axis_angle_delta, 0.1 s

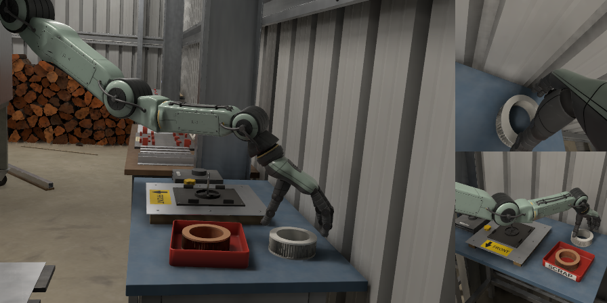R 770 -422 37, 0 0 -100, 94 -35 0, 115, tips 19 -13 147, 27 125 149, 5 125 150, -16 126 145. Base. Camera 403 -1464 401, 18 97 -18, 98 -17 7

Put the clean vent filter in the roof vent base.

position: 0.0 0.0 -2.0; rotation: -0.50 -0.87 0.01 0.1; thumb: 0.0 0.0 0.0; index: 0.0 0.0 0.0; middle: 0.0 0.0 0.0; ring: 0.0 0.0 0.0
base: 0.0 0.0 0.0
